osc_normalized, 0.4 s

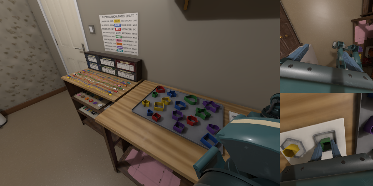R 71 -647 40, 0 0 -100, 90 44 0, 27. L 332 434 296, 0 0 -100, 0 -100 0, 110. Base. Head -32 33. Camera 105 -47 474, 71 -44 -55, -53 -85 0

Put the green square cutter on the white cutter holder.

[-0.004, 0.003, -0.002, 0.000, 0.000, 0.000, 0.33, 0.000, 0.000, 0.000, 0.000, 0.000, 0.000, -1.00, 0.000, 0.000, 0.000, 0.000, 0.000]
